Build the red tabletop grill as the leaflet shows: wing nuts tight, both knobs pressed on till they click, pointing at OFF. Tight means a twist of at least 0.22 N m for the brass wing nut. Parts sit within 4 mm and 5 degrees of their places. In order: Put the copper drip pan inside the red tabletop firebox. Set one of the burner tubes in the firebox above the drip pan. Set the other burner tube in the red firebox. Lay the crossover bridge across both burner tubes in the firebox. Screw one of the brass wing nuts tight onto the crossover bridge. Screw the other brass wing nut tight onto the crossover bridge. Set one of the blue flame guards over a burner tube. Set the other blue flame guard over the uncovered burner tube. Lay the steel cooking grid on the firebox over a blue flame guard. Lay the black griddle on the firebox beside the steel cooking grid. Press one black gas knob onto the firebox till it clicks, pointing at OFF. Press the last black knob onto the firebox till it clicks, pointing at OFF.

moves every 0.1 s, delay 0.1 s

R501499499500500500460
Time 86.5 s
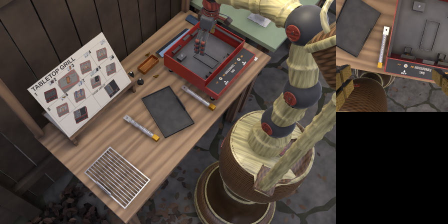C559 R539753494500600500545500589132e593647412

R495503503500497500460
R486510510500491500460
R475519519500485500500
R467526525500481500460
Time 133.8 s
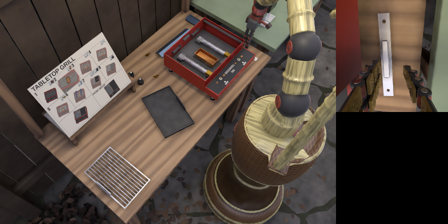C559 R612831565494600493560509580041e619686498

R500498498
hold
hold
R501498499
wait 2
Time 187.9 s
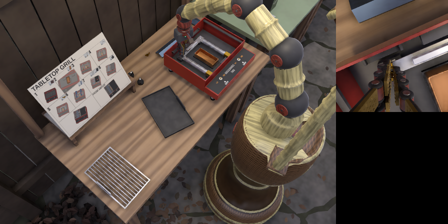C559 R516822539499600500588501547003e570685478

hold
R501497499500522500500
R501497499500543500500
R501497498500554500500
R501497498499555500500
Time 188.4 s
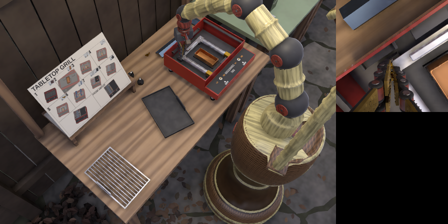C559 R516822539499600501599500512003e570685478

R501497498499555500500
R501497498499554501500
R501497498500546501500
R501497498500539500500
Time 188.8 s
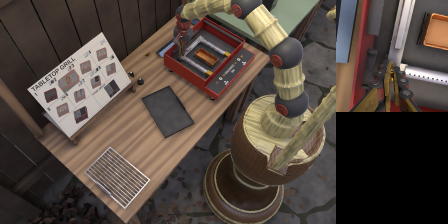C559 R516822539500600501586501448003e569685478

R501497498499534500500
R501497498499533500500
R501497498500533501500
R501497498500534501500
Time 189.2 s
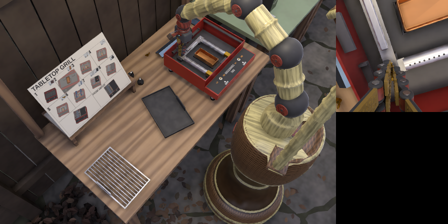C559 R516822539500600500550500414003e569685478

R501497498500534500500
R501497498499532500500
R501497498499522500500
hold
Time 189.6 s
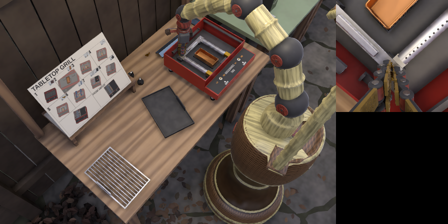C559 R515822539500600500509501400003e569685478

hold
hold
R501498497500502500512
hold
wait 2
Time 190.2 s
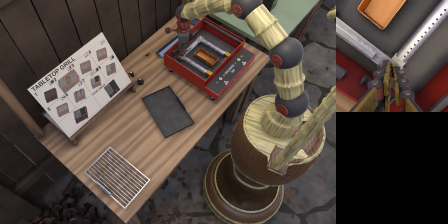C559 R515822540499600501502501400004e569685478

hold
hold
hold
hold
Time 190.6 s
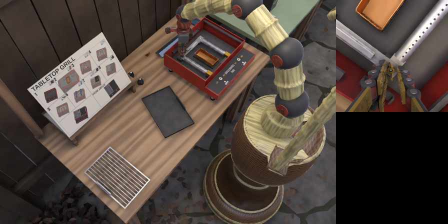C559 R516822539500600500501500400018e569685478

R501491499
R501479499
R501467499
R501460498
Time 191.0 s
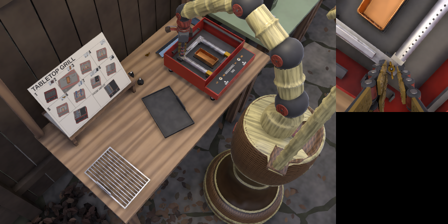C559 R516819539500600500500500400018e570684477

R501460498
R500465499
R500476498
hold
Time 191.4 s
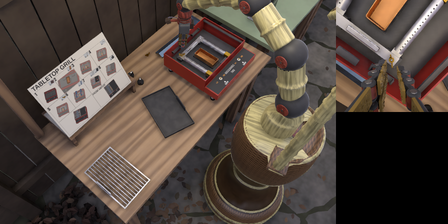C559 R516804539499600501500501400018e574677472

R500496499
hold
hold
hold
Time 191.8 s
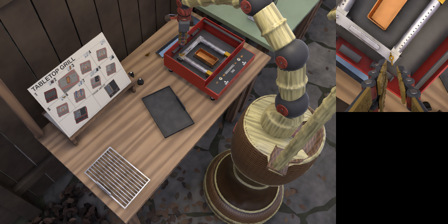C559 R516802539500600500500500400018e574676472

hold
R501498498
R501498498
R501498498
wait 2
R486498502500495500522
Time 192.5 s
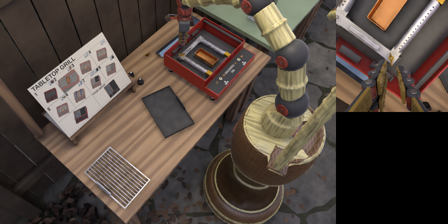C559 R516802539500600500500500400018e575676472

R471498506500489500500
R456498510501484500500
R450500511501481500500
R447500512500480500500
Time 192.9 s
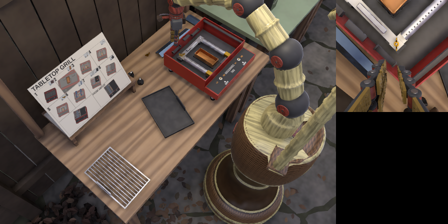C559 R503801542500600500516500401023e569681474

R449503511500479501500
R451510511501479501500
R454519510501478501500
R459530509501478501500
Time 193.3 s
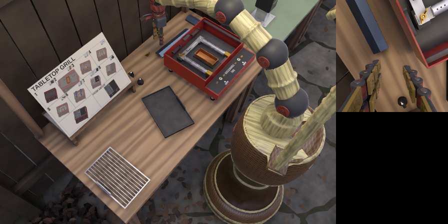C559 R480806548501600500548500412040e552699481

R465538508500478501500
R471543507500479501500
R475544506501481501500
R480539504501484501500
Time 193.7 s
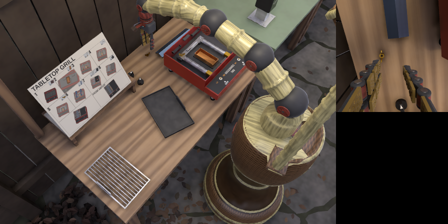C559 R468820551501600499569499428040e544715485

R485530502501487501500
R492516501501492502500
hold
hold
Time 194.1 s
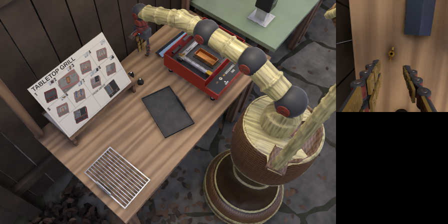C559 R462832553500600500580500440040e539730488

hold
hold
R505507504500510500500
R509514509500519499500
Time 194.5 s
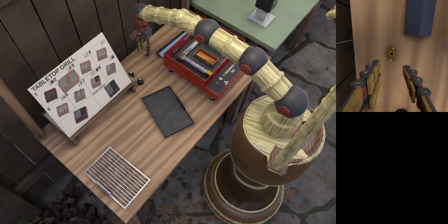C559 R462832553499600500579501439040e540730488

R511519510500520499500
R508518507500515500500
R505519503501508501500
R503519500
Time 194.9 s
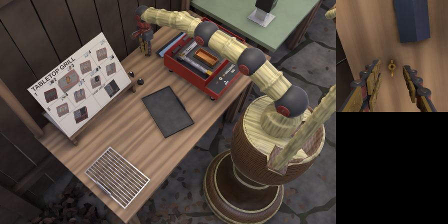C559 R465840557500600500562500421040e540736490

R501512498
R501504498500500500500
hold
hold
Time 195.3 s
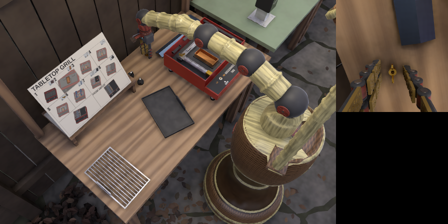C559 R465844557500600500561500421040e540740491

R502498498500500500460
hold
hold
hold
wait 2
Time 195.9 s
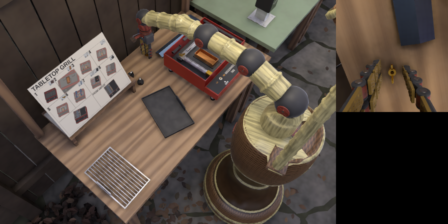C559 R465844557500600500561500421033e540740491

hold
hold
hold
hold
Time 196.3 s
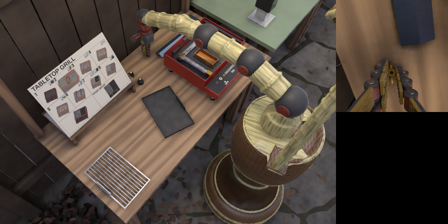C559 R465844557500600500561500421012e540740491

hold
hold
R501484498
R503470498500499500500
R507460500501493500500
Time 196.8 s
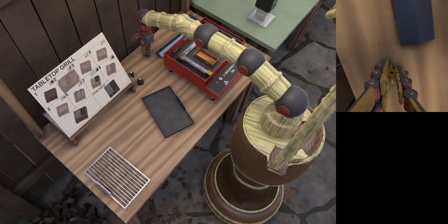C559 R465844557500600500561500421012e540739491

R514463500500484500500
R521467502500473500500
R527470504500465499500
R530472504500462499500
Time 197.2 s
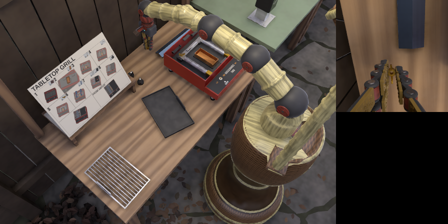C559 R471828558499600501580501440012e546721490

R530471504500461499500
R530471504500461499500
R530471504500461499500
R530471504499461499500
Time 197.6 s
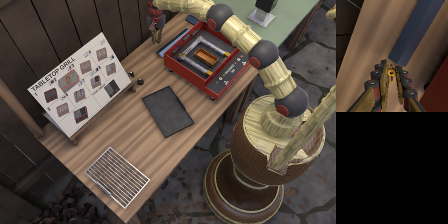C559 R483817560499600501600501491012e554707489

R530471504499460499500
R531474504500460499500
R531476504500461499500
R532478505500461499500
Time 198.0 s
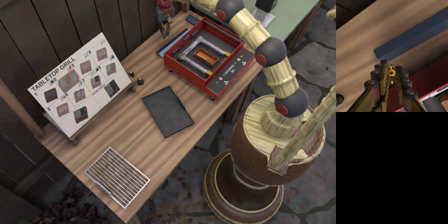C559 R496807563499600500589500545012e562697488

R533480506500461499500
R535484505500460499500
R536487505500460499500
R537490505500461500500
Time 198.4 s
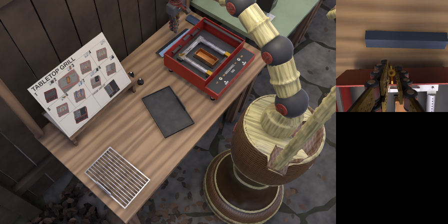C559 R507800565500600500558500582012e568691488

R537492506500461500500
R538494506500461499500
R539496506501460499500
R540498506501460499500
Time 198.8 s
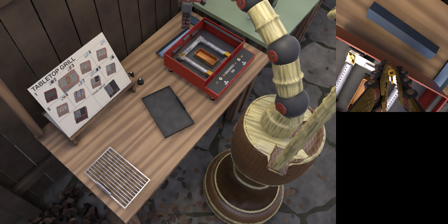C559 R524798568500600500499500600012e578685487

R539498506500461500500
R536503505500463499500
R531511504500468499500
R520526502500480499500
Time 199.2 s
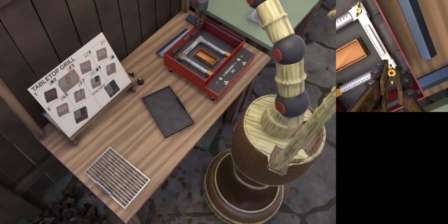C559 R538798571499600500453500588012e584682488

R509538501500492500500
R502542499
R500536499
R501520498
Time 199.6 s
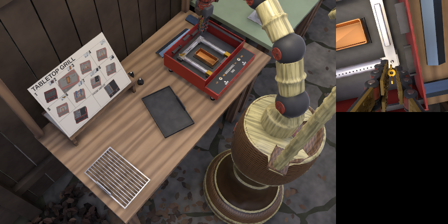C559 R543814572500600499438501579012e583690493

hold
hold
hold
hold
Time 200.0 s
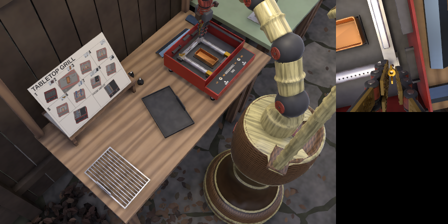C559 R543818572500600500438500579012e583690493

hold
R500499499
R500499499
hold
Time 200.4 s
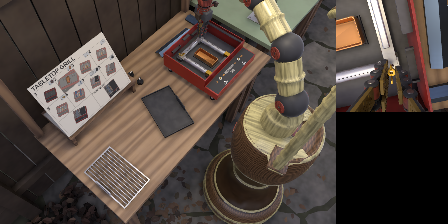C559 R543818572500600500438500579012e583690494

R500498499
hold
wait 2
R500502499
R500506499501501500500
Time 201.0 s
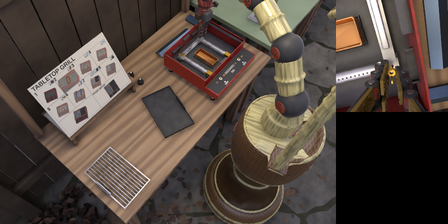C559 R543818572500600500438500579012e583691494

R500509498
R500507498
R500506498500500500500
R501505499
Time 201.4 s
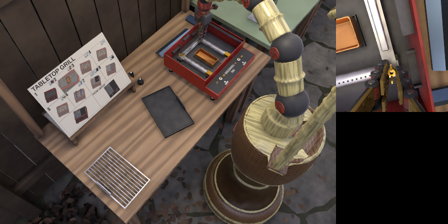C559 R543822572500600500439500579012e582692495

hold
hold
R501499499500522500500
R501499499500543500500
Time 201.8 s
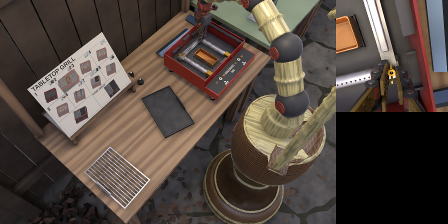C559 R543823572500600500447500585012e582693495

R501499499500554500500
R501499499500555500500
R501499499500556501500
R499500500501561501500
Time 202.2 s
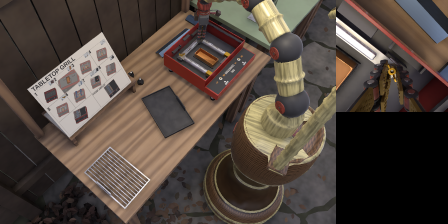C559 R543823572501600500516500599013e582693495

R499502500500561501500
R499502500500559501500
R499502500501558502500
R499502501501556501500
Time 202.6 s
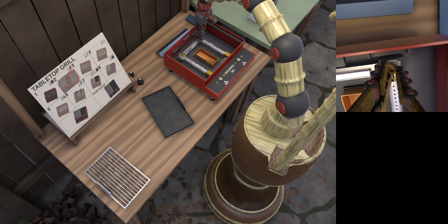C559 R543823572501600499578500563012e582694496

R500502501501555501500
R500502501501555501500
R500502501501556501500
R501502501501556500500
